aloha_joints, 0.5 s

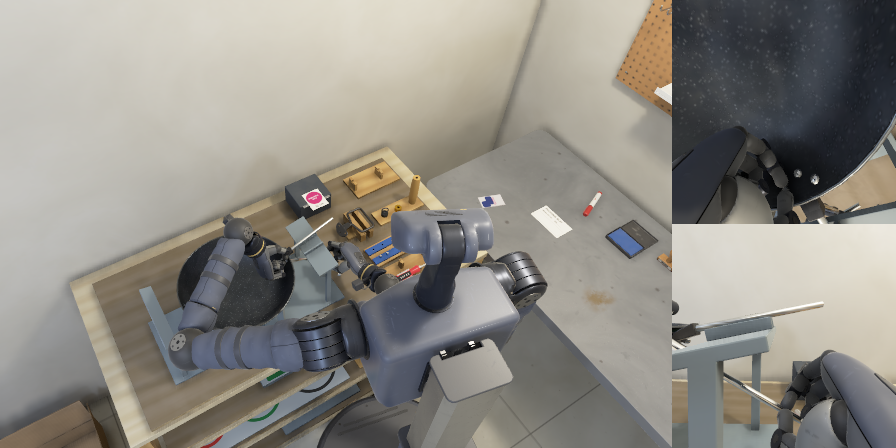R joints 4 12 -48 106 -44 -29 91, 486 76 106, 49 64 -59, 83 -13 55, 0, tips 17 41 105, 19 56 107, 7 45 63, -11 43 56, -22 42 51. L joints 41 56 -42 108 92 -90 150, 461 195 180, 12 -87 -49, 35 -42 84, 0, tips 18 -35 106, 19 -55 107, 7 -44 67, -10 -41 59, -22 -41 54. Torso joints 730. Base. Camera -417 386 1478, 58 -22 -78, -33 -94 2
[0.721, 0.979, -0.736, 1.882, 1.606, -1.570, 2.621, 0.00, 0.018, -0.035, 0.106, 0.019, -0.055, 0.107, 0.007, -0.044, 0.067, -0.010, -0.041, 0.059, -0.022, -0.041, 0.054, 0.064, 0.211, -0.832, 1.846, -0.762, -0.512, 1.590, 0.00, 0.017, 0.041, 0.105, 0.019, 0.056, 0.107, 0.007, 0.045, 0.063, -0.011, 0.043, 0.056, -0.022, 0.042, 0.051, 0.730, 0.000, 0.000, 0.000]

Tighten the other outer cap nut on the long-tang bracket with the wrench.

[0.636, 1.062, -0.714, 2.038, 1.421, -1.382, 2.415, 0.00, 0.018, -0.042, 0.103, 0.020, -0.049, 0.105, 0.007, -0.045, 0.065, -0.011, -0.043, 0.058, -0.021, -0.041, 0.053, 0.064, 0.216, -0.832, 1.850, -0.759, -0.508, 1.590, 0.00, 0.021, 0.063, 0.091, 0.028, 0.026, 0.073, 0.007, 0.045, 0.063, -0.010, 0.043, 0.056, -0.022, 0.042, 0.051, 0.730, 0.000, 0.000, 0.000]
